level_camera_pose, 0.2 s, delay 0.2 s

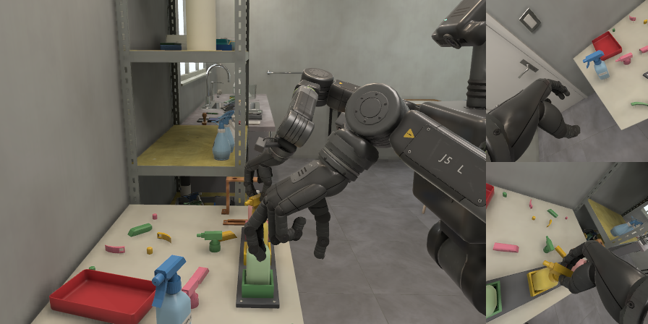R 41 368 1013, 0 100 1, -70 -1 72, 13, tips 15 31 124, 24 59 125, 7 60 125, -10 42 56, -22 42 51. L 69 272 526, 0 100 0, 100 0 -2, 68, tips 15 -5 124, 24 -88 125, 6 -89 125, -10 -40 66, -22 -39 59. Base. Camera 564, 0 26 97, 100 0 0
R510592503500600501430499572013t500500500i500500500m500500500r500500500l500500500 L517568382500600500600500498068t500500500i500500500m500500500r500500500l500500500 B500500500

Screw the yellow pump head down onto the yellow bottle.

R510589503500600501430499571016t500499500i500501500m500501500r500499501 Lr500500499
